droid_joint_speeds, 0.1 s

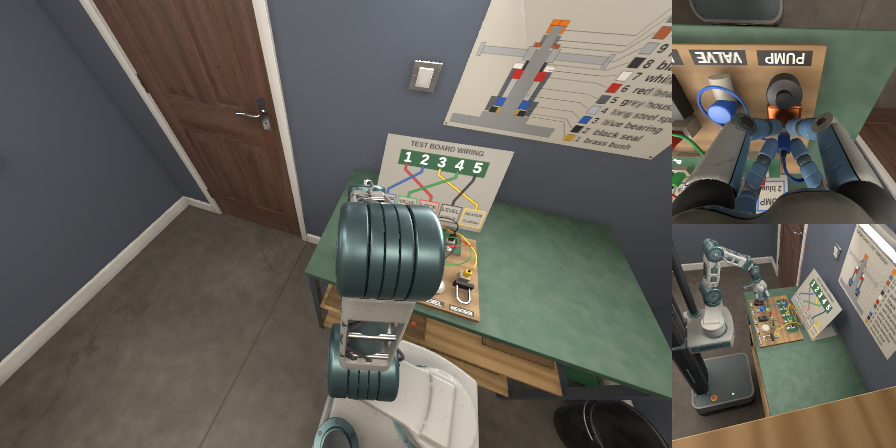R joints -84 68 7 129 4 33 -32, 414 241 75, 21 0 -98, 68 72 15, 21, tips 0 -17 157, 17 0 158, 0 23 158, -23 0 158. Torso joints 560. Base. Head 20 52. Camera 10 188 705, 58 21 -79, 33 -94 0

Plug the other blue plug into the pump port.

[-0.05, 0.05, -0.05, 0.10, -0.01, -0.16, 0.01, 0.98, 0.000, 0.013, 0.000, -0.013, 0.000, 0.000, 0.000, 0.000, 0.000, 0.000, 0.000, 0.000, 0.000, 0.000, 0.000, 0.00, 0.00, 0.00]
